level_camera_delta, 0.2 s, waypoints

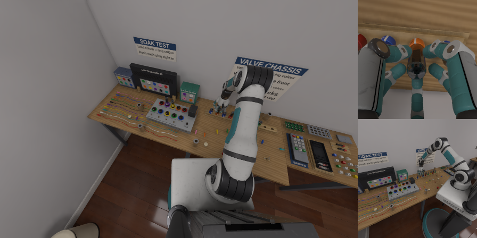R 346 813 630, 0 100 0, -37 0 93, 36, tips 0 -26 146, 25 -8 146, 15 21 146, -16 21 146, -25 -8 147. Base. Camera 902, 0 84 55, 100 0 0

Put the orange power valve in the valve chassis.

R500500500500500500494t500504500i496501500m497496500r503497500l505501500
